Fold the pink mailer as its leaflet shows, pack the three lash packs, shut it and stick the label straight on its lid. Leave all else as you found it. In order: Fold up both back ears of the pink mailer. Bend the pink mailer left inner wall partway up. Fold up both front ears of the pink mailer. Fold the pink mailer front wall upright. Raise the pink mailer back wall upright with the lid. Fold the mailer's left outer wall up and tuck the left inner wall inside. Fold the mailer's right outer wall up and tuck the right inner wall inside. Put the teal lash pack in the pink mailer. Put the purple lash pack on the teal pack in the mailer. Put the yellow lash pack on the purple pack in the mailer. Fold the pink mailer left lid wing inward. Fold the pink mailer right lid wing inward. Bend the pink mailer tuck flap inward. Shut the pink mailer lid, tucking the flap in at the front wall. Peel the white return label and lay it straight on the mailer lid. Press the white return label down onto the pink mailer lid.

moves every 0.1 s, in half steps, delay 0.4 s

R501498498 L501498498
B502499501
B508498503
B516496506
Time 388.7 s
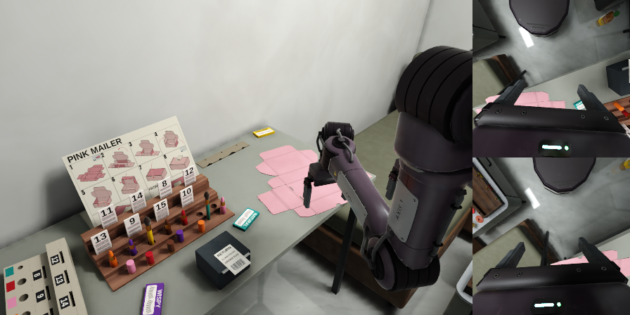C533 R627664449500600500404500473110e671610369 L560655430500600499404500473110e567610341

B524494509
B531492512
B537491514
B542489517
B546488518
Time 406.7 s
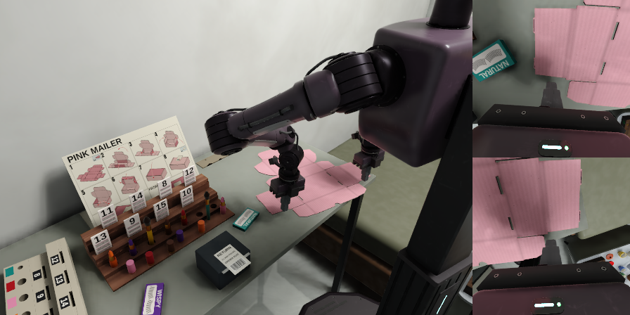C533 R621697509505600503589494545000e687598512 L536697467495600498589505545000e491594423

R475502509 L476504513
R470502510499502501500 L470504519501500501500
R468502513 L469504520
R468502513 L470504519
R468504513503502503500 L466504520
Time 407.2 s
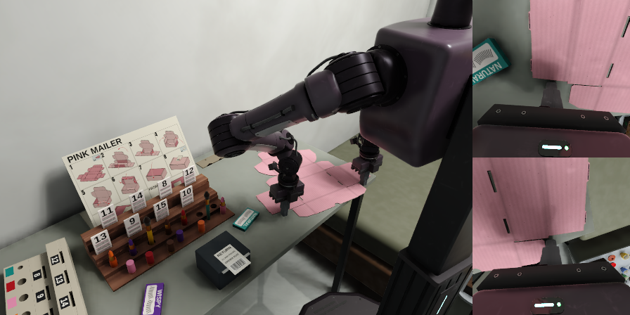C533 R620701509506600502589494545000e684601511 L535702468496600498590505544000e492596423

R466504514 L468504519
R472502511501502501500 L469504517500500503500
R468502513 L473504516
R483504506 L477504514
hold
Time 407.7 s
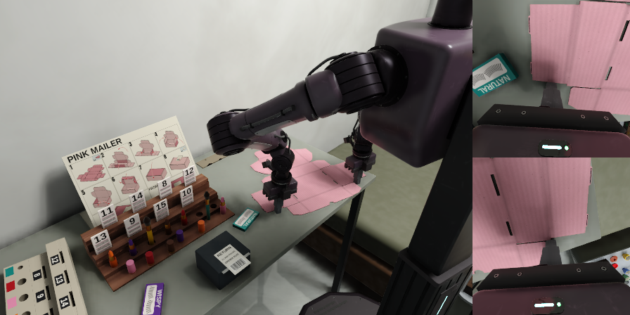C533 R614701512506600502589494545000e679603512 L530702472496600498590504544000e491594423

hold
hold
R500476500 L494478500
R504452504 L496452501503498503500
R497450525 L494450520
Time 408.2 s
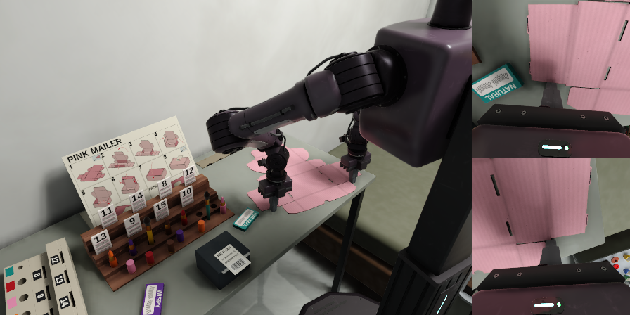C533 R611701513506600502590494544000e676603513 L527702473496600497590504543000e491594424

R485464550 L487464544
R473478572 L479478572
R465486589 L471486589
R458490594 L467488596
R458490594 L467490594
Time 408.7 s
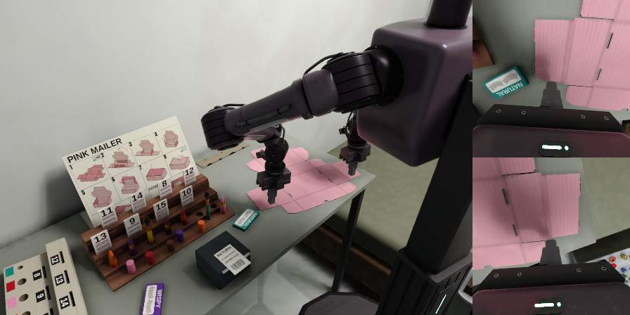C533 R609693519505600503590494544000e676600516 L525693479495600498590505544000e489591425

R459488586 L469490588
R465488575 L474490578
R479492550 L483492551
R492496523 L493494521
L499498504
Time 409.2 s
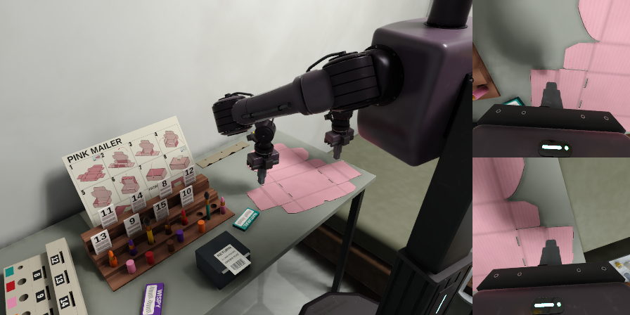C533 R599690542505600502590495544000e665598520 L517690502495600498590505544000e495590438

hold
L500498497
hold
hold
hold
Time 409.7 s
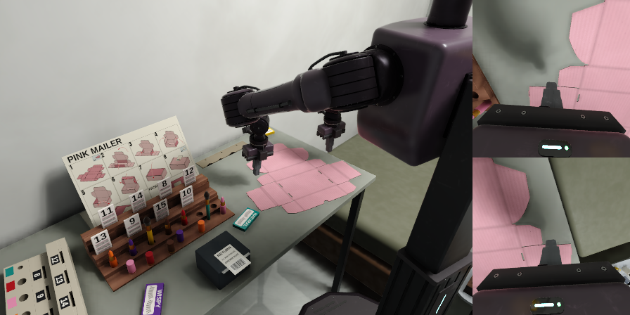C533 R595689552505600502590495544000e656596523 L513689512495600498590505544000e500589447

hold
L501498496
hold
hold
hold
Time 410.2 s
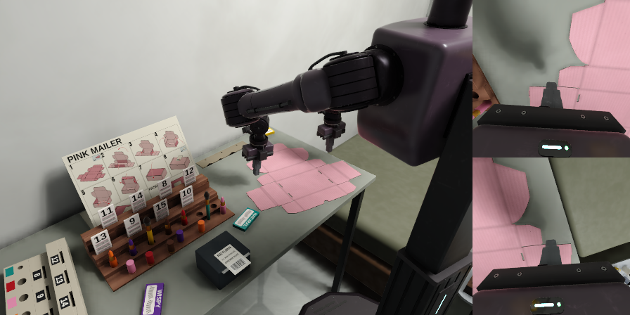C533 R595689552505600502590494544000e656596523 L513689512495600498590505544000e500589447

R497538497 L503538500
R493574496 L504574501
R494564494 L506566500
R496532496 L507534501
R493512493 L513512501
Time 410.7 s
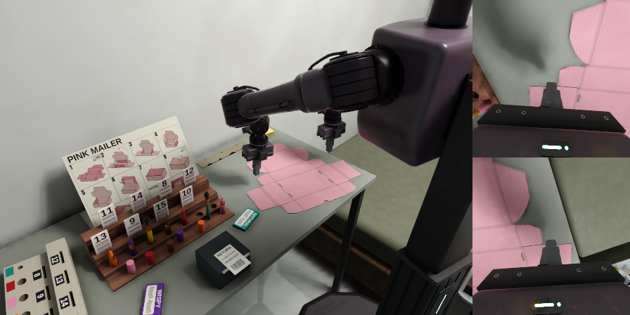C533 R594692552505600502590494544000e655597522 L513692512495600498590505544000e501590448

R487502490 L517502503
R482502487 L520502506
R482502490 L518502507
R486500492 L517500506
R487496493 L516496504
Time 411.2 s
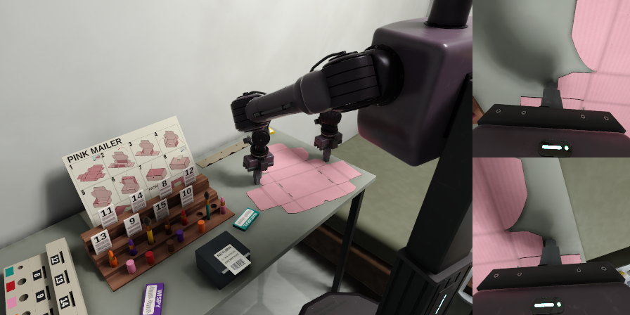C533 R593701551505600503590494544000e650600520 L514701512494600498590506544000e506594450

R487488493 L516488504
R487478493 L513478504
R486464489 L517464506
R480456486 L521456507
R474456483 L530456510
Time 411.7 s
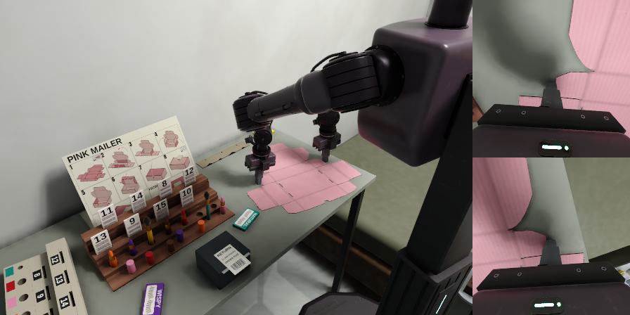C533 R592701550507600503590493544000e649600520 L516701513493600497589507544000e507594451

R474464483 L530464510
R500492497 L503492497
R530522513 L472524483
R533544513 L470546482
R513550504 L489550492
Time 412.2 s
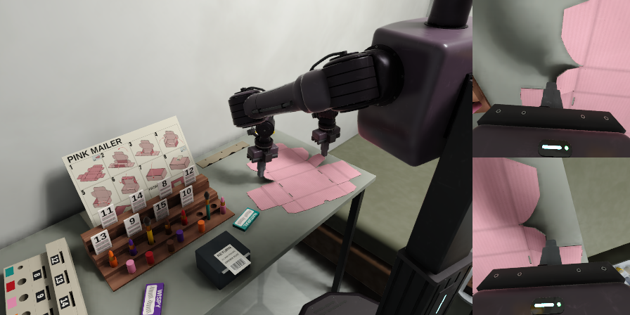C533 R588691549506600503590493544000e649597522 L519691515494600498589506544000e505591451

R497530494 L506530500
R490502493 L513502504
R486476492 L516476504500500500500
R482462487 L520462506
R472464483 L528462511
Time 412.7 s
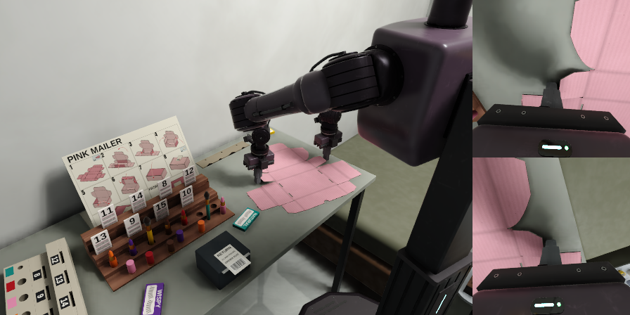C533 R592701551505600502590494544000e650600520 L515701513495600498590505544000e506594450

R463472478 L538470515
R453480473 L545480520
R448486471 L552486521
R449488472497500506500 L550486521503500494500
R450486473494500511500 L550484524506500489500
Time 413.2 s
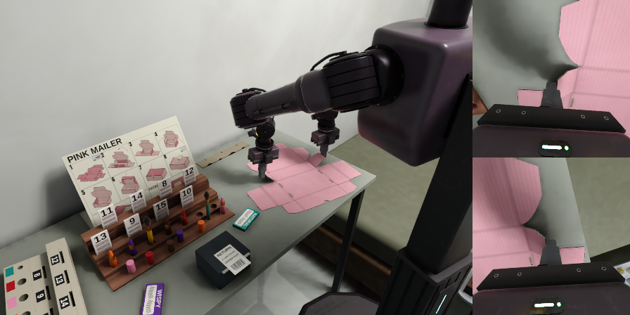C533 R588694549506600503590494544000e649598521 L520694515495600498590506544000e506592452

R463502478493500516500 L543502517508500486500
R473522482493500516500 L533522510507500484500
R483532489493500516500 L520530506508500483500
R487530493492500517500 L514530506508500483500
R493526496494500511500 L508528503506500489500
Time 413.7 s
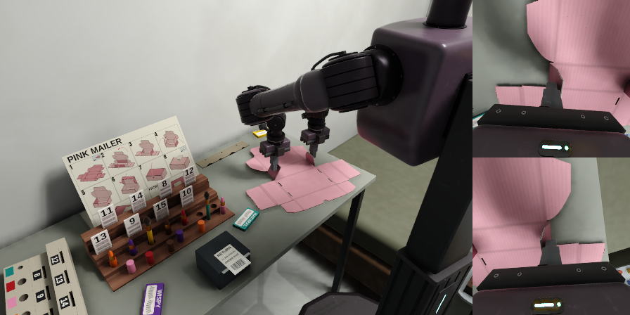C533 R574691542498600499590502544000e642599520 L534691522502600502590497544000e510593456

R494522494499500507500 L509522503503500494500
R496516496 L506514500
R499510496 L504508499
R500504497500500500500 L503504497
hold
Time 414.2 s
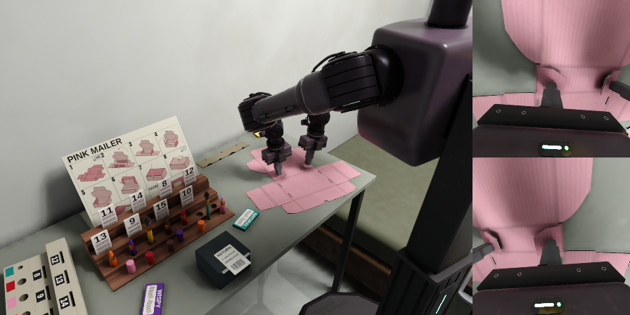C533 R570699540487599494589515544000e643602517 L538699524514599507589485543000e512597454

hold
hold
hold
R501500499 L503502497
R504488499501500499500 L499488496
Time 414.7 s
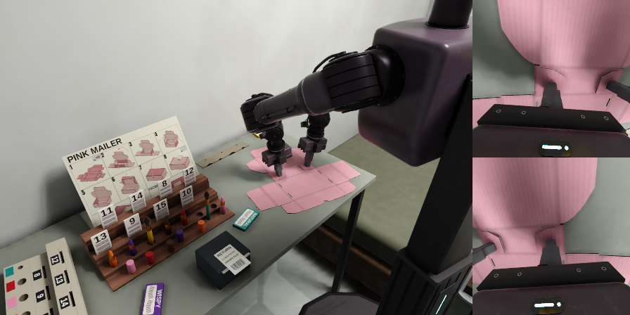C533 R570700540486599493589515544000e642602517 L538700524514599507589485543000e513597454

R510470501501500496500 L493472493499500504500
R523456508504500490500 L479458487496500510500e483474503
R533452513507500487500 L469454480494500514500
R545456520508500486500 L457456475492500517500
R552464518507500484500 L448466468490500516500
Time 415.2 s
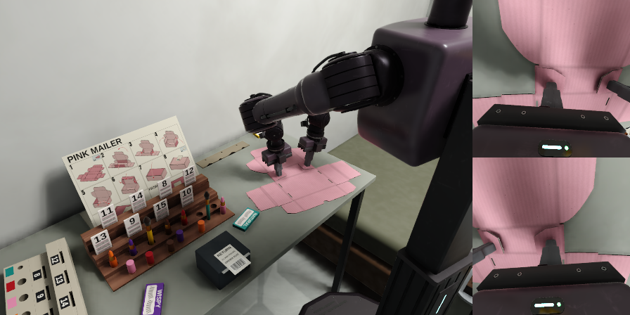C533 R571697540488599494589513544000e644602518 L537697523512599506589486543000e511596454

R551478494504500487500 L445482451494500511500
R541490464504500493500 L449500430497500506500
R537496449503500494500 L450508420
R535496447501500496500e527492504 L451508418499500501500
R534498452501500496500e523482511 L450508420499500504500
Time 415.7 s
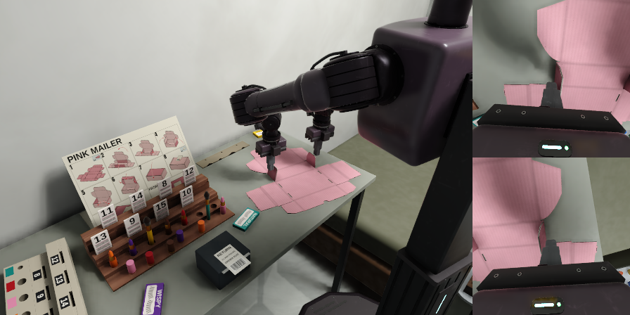C533 R582687543500600500590500544000e650597521 L525688516500600500590500544000e503590450

R531502457e518484510 L452508424499500504500
R524516467500500497500e510498501 L456510425497500503500
R514526480 L460508432
R508524489 L473504456499500501500
R506510494 L489500480
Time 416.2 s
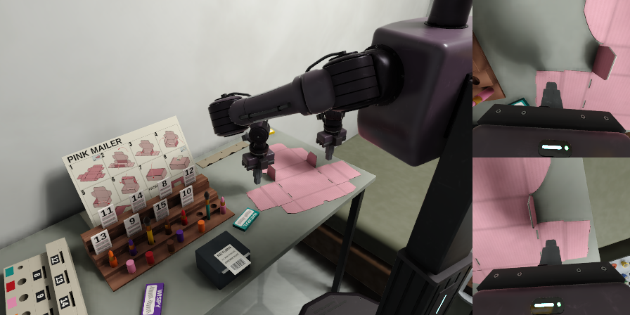C533 R591687530504600502590495544000e659596522 L511690494497600499590503544000e491588432

L497500494
R503500500
L503498500
hold
hold
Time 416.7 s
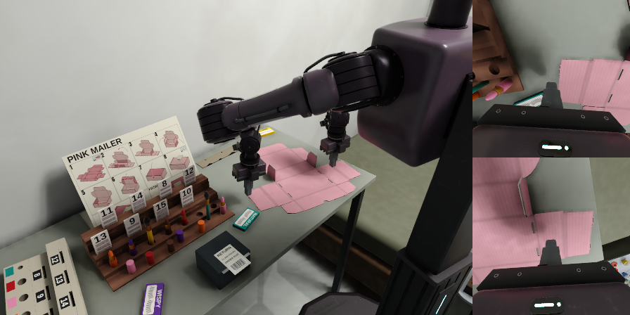C533 R593691528505600502590495544000e660597521 L505692484496600498590505544000e487587423

hold
hold
R504498499 L503498500
hold
hold
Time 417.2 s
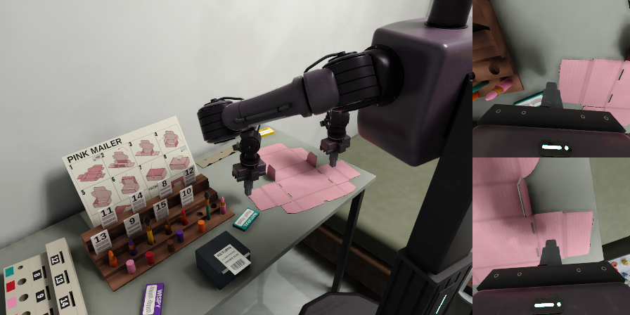C533 R593692528505600502590495544000e660597521 L505692484496600498590505544000e487587423

hold
R499532499 L504530499
R497562497 L506558500
R500558497 L506550500500502500500
R501534499 L506526503
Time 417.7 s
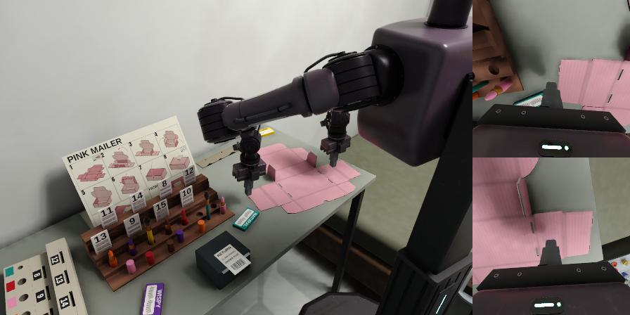C533 R594691528505600502590495544000e660597521 L505692484496600498590505544000e487587424

R501516499 L511510503
L516504504
L514502508
L516500510
L516498510
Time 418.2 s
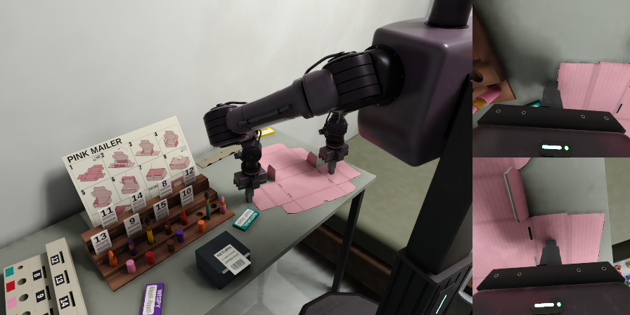C533 R593701527505600502590495544000e657600519 L506701485496600498590505543000e490591426

R501516499 L516496510
L516486510
L516476510
L520464511
L524456513
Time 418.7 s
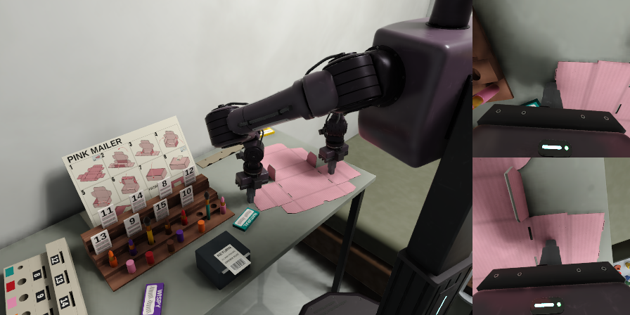C533 R593701527505600502590494544000e657600519 L507701485494600497590507544000e491592428

L531454517
L537458520
L545470522
L547482524
L547494524
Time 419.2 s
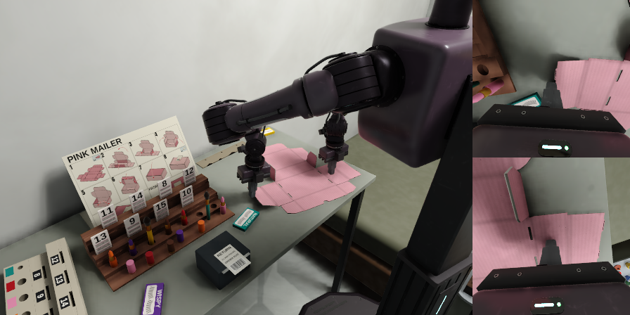C533 R593701527505600502590494544000e657600519 L509694486494600497590506544000e490590427

L538504518
L500506500
L467502485
L453500476
R503512500 L455496475
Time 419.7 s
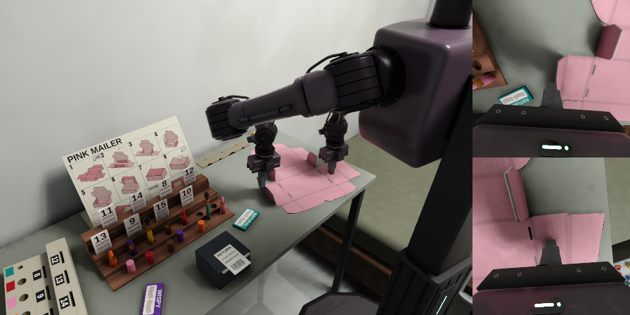C533 R593701527505600502590495544000e657601519 L519688491495600498590505543000e492589433

R504484499 L472494475e484482476
R506456497 L494494472
R517440486 L530494467
R537446469 L558494459
R558462453 L573494457
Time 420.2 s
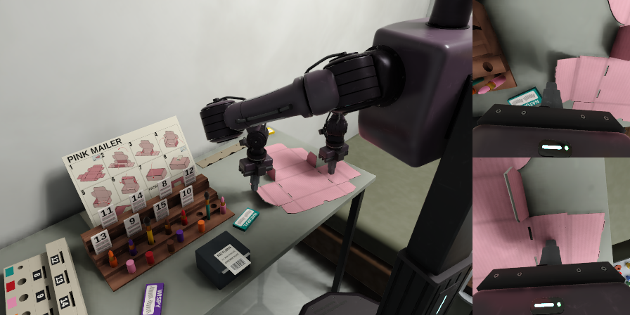C533 R593700527505600502590495544000e658600520 L509688485496600498590505543000e487586425

R572478444 L575494459
R575486442 L571496463
R566488447 L563498467
R544494464 L541498479
R520498483 L520500489
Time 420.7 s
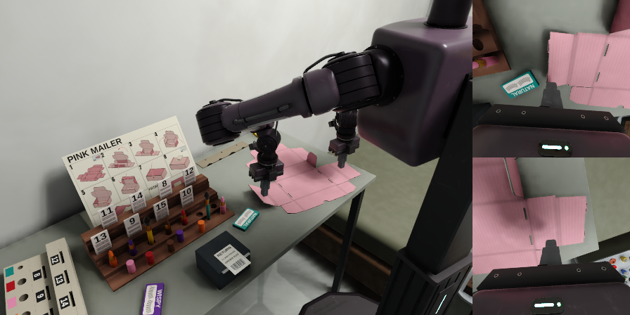C533 R604688518505600502590495544000e671596520 L523687475496600498590505543000e487587421

R506498494 L504500496500500500500
hold
hold
hold
R500534497 L504534501
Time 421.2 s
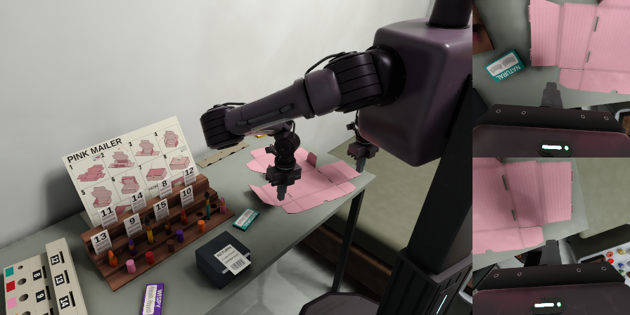C533 R614686510505600502590495544000e681594518 L533686470496600498590505543000e488590422

R497566497 L506566503
R497566497 L506566503
R496550499 L506548503
R497532497 L506532500
R499518496 L506518500
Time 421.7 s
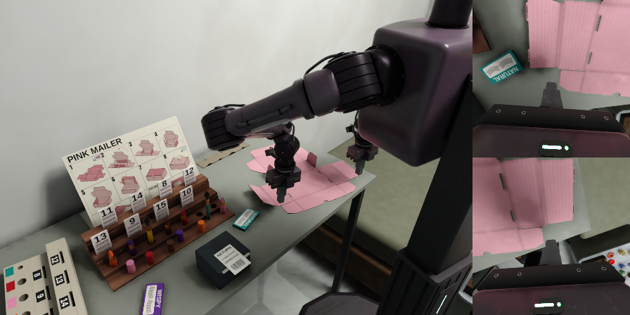C533 R614693510505600502590495544000e679597516 L533694471495600498590505543000e490593423

R493508493 L510508501
R486504492 L514502506
R480504489 L518502507
R479502487 L514500506
L510498504
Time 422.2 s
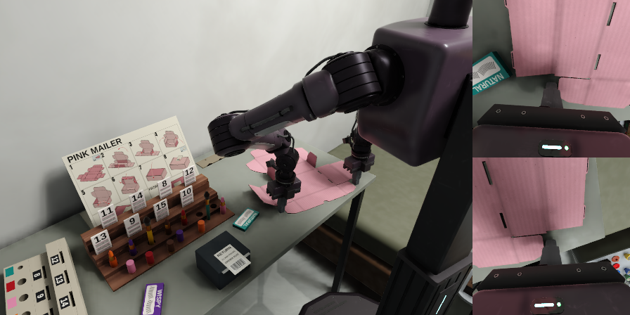C533 R613701510505600503590494544000e677600515 L534702472495600498590505543000e493596425

R483498489 L510496504
R483490489 L509488503
R484478490499500504500 L510476504
R483466492 L514464506
R479458487 L520458508
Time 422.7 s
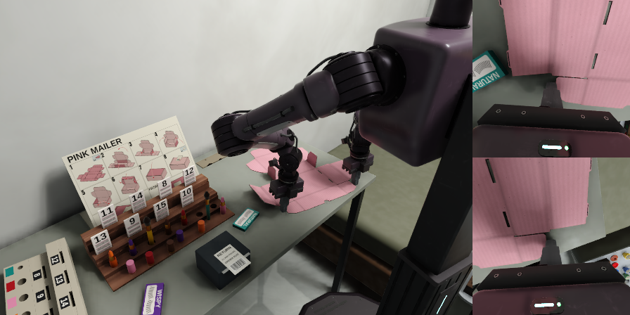C533 R612701510507600503590492544000e675601515 L536702472494600497590507543000e494597426

R473458485 L527458510
R473464485 L527466510
R500492500 L500492497
R530522513 L472522483
R531544514 L470544485
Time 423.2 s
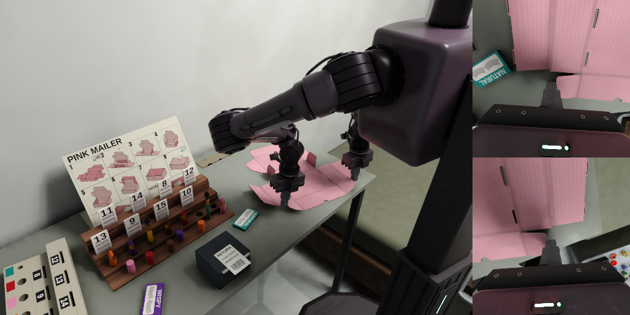C533 R609693508507600503589493544000e674599517 L538693474494600497590506544000e493595427

R513550504 L490550493
R499532496 L503532500
R490502493 L510504504
R486478492 L514478506
R482464490 L518464507
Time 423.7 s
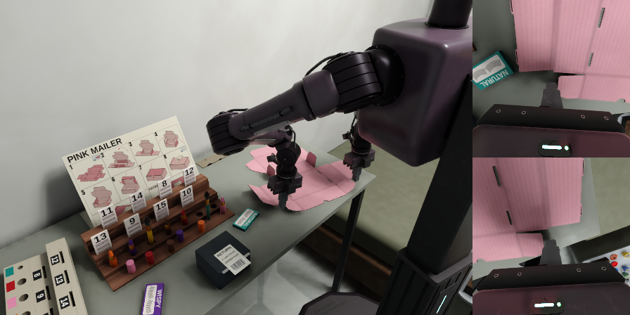C533 R613698510506600502590494544000e677599516 L535698472495600498590505543000e492595424

R470464485 L530464513e504494527
R460470480 L538470515
R453480476e455506509 L548478520
R448488473e448500513 L552488521
R449488475497500506500e455494514 L551486525503500494500
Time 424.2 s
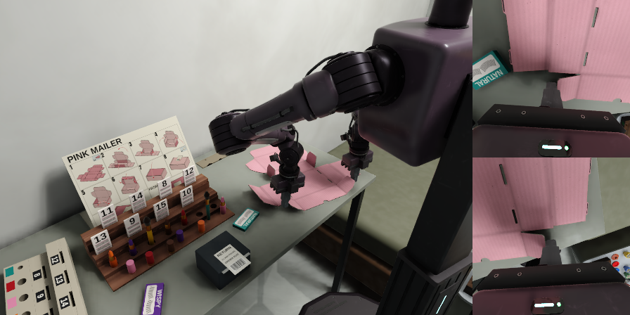C533 R609695508506600503589494544000e674600516 L539695474495600498590506543000e493596427

R450486473494500511500e475496509 L550486524506500489500
R460502478494500514500 L543502517507500487500
R472522483493502516500 L533522510507500484500
R483532489492502517500 L521532507508500483500
R489530492492500517500 L513530504508500483500
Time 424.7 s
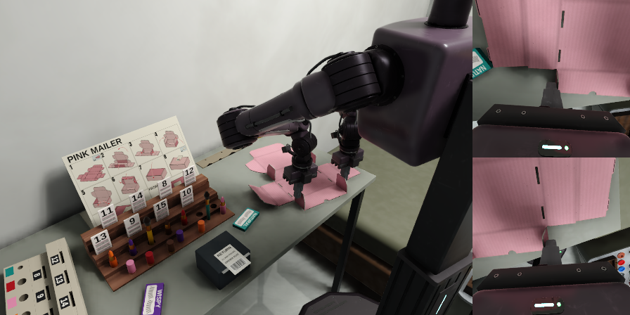C533 R595691502501600500590499544000e664600519 L551690480499600500590501544000e498598435

R491526494496500513500 L509526503506500489500
R494522497499500507500 L507522501504500493500
R497516497 L507518501
R499512499 L503512500
R500506497
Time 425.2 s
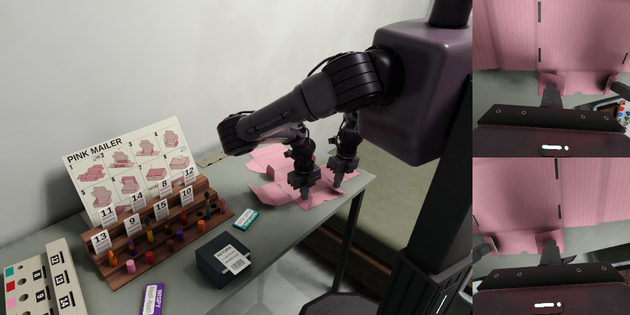C533 R590697499488599494589513543000e667602517 L557697483512599506589487543000e498600431

hold
hold
hold
hold
R501502499 L501500499
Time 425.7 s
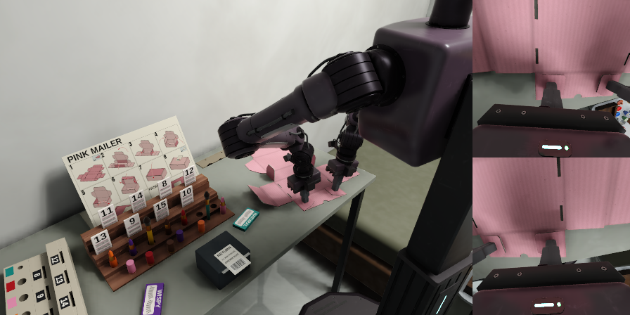C533 R590700499486599494589515543000e668603516 L558700483514599507589484543000e498601430

R504488499 L497486497499500501500
R511472503501500496500 L491470494499500504500
R521460510504500490500 L480458489496500510500
R530456513507500487500 L470456482493500516500
R541460518507500484500 L459460479493500516500
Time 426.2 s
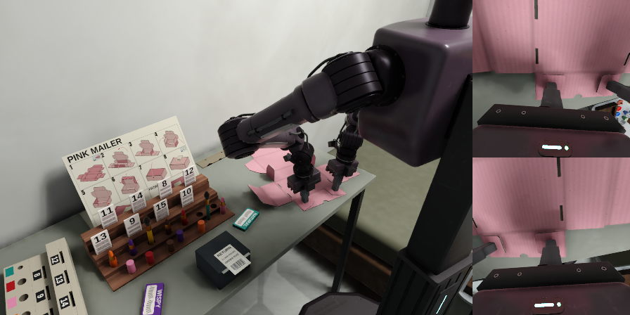C533 R590699499487599494589515543000e669603516 L557699483514599507589485543000e498601430

R547468521507500484500 L455468478492500514500
R533480515504500490500 L469480483494500509500
R516490504503500494500 L484492490499500504500
R506496500
L500498497499500501500
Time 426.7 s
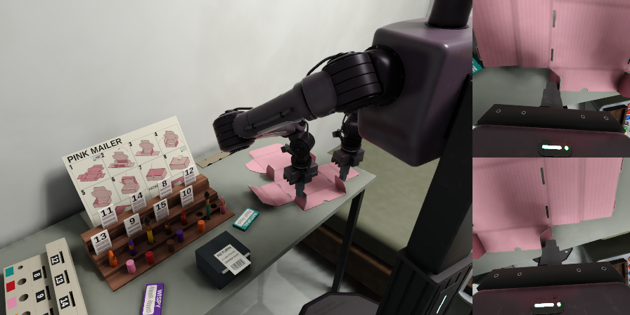C533 R597690503497600498590504544000e669599518 L550689479503600502590496543000e495597430

hold
hold
R494486511500526500540 L508490500503476497540
R489474523500552500540e489478517 L513480501504450496540
R485468527501562501540e479458530 L516476501504442496540
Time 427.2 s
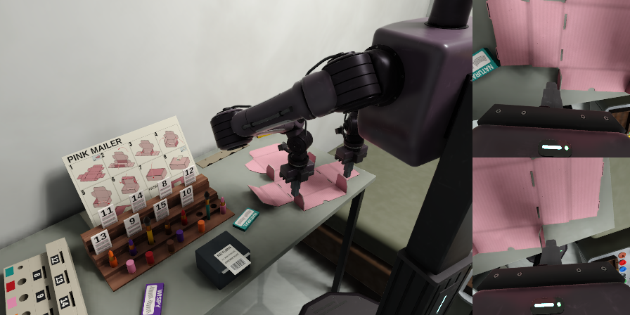C533 R601688504501600500590499544000e670598519 L546687477500600500590500543000e494595430

R485470527501562501540e476452533 L516476501506442497540
R482474527500562500540e472456528 L517478503506442497540
R476478527500562500540e468464521 L520482506504442496540
R465484533500560500540e459476516 L528488508504444496540e509498520
R451490536500558500500e448482513 L535494510503444497533e510490541
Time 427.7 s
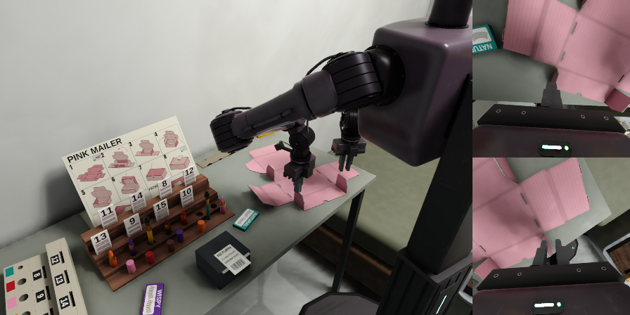C533 R598682509500600501600500508023e668593522 L549683478502600504570496572003e494596428

R434500539500558500500e431490507 L545500517501442499500e523496556
R421508543500558500500e419502499 L552508521500440500500e536498569
R415512543500556500500 L558514524500442500500e546498576
R415514540500556500500 L561518524500442500500e551498573
R422520536500556500500 L561520524500442500500e558506563
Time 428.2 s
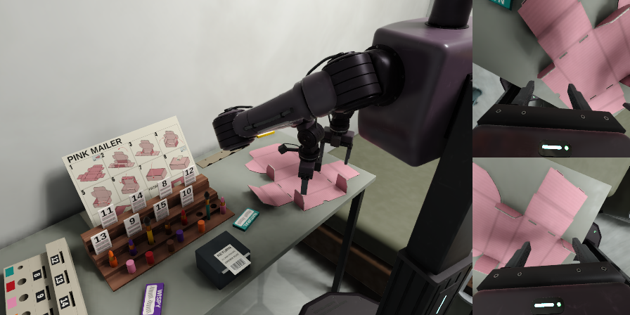C533 R585679520500600500585500448085e654584528 L558680481502600509517491598072e497596434

R434528533501550501500 L560524522500444500500e561510555
R459548521501530501500 L554536520500464500500e557510545
R480562509 L545546520500484500500e550514529
R494546503 L528534511e533512513
R499520501 L514516503
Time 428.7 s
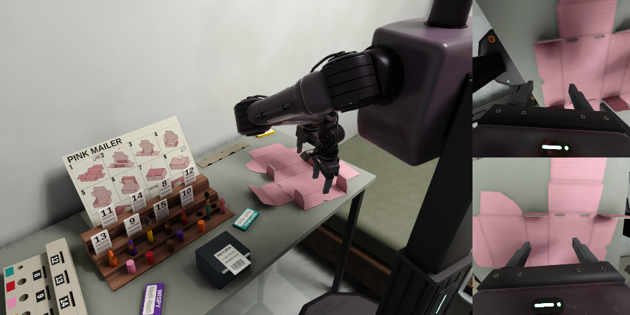C533 R565683530501600499552499414085e635587525 L572685488497600509468491594072e508597450

R501506499
L501500499500500500500
L501498499
hold
R500502500 L500502497
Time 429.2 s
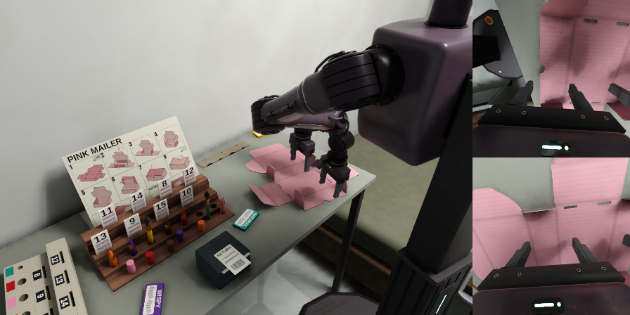C533 R561694532500600500544499410085e625592518 L581694492496600508457491590072e519600457

R497520500501498499500 L499520501500498500500
R493538499501496499500 L497538506500494500500
R494534497 L496536504
R499522499 L497522503
R501516499
